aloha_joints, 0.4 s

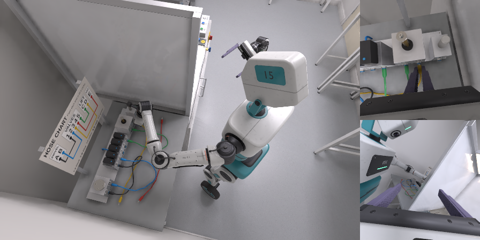R joints 29 31 25 123 -58 92 -43, 339 -172 354, 11 99 -7, 92 -8 39, 128. L joints 74 51 -69 84 -118 89 61, 591 377 59, 28 17 -94, 51 -86 0, 12. Torso joints 390. Base. Camera 8 609 1243, 30 -33 -89, -72 -69 1
[1.295, 0.888, -1.197, 1.473, -2.054, 1.548, 1.060, 0.10, 0.508, 0.549, 0.433, 2.149, -1.018, 1.611, -0.757, 1.00, 0.390, 0.000, 0.000, 0.000]

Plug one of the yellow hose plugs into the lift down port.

[1.300, 0.870, -1.197, 1.418, -2.066, 1.523, 1.027, 0.00, 0.511, 0.548, 0.426, 2.145, -1.022, 1.610, -0.760, 1.00, 0.390, 0.000, 0.000, 0.000]
